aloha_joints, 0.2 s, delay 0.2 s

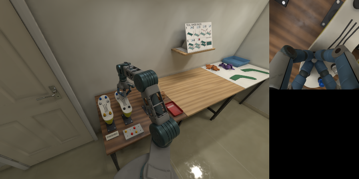R joints 38 -46 35 73 0 71 -71, 651 -35 199, 0 0 -100, 19 98 0, 10, tips 0 -14 155, 15 0 156, 0 14 156, -15 0 155. Torso joints 583. Base. Camera 18 130 795, 71 -30 -64, -39 -92 0
[0.659, -0.802, 0.618, 1.278, 0.001, 1.243, -1.236, 0.06, 0.000, -0.014, 0.155, 0.015, 0.000, 0.156, 0.000, 0.014, 0.156, -0.015, 0.000, 0.155, 0.583, 0.000, 0.000, 0.000]

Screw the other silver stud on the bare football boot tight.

[0.600, -0.724, 0.597, 1.314, -0.008, 1.232, -0.318, 0.00, 0.000, -0.009, 0.153, 0.006, 0.000, 0.151, 0.000, 0.005, 0.151, -0.006, 0.000, 0.151, 0.583, 0.000, 0.000, 0.000]
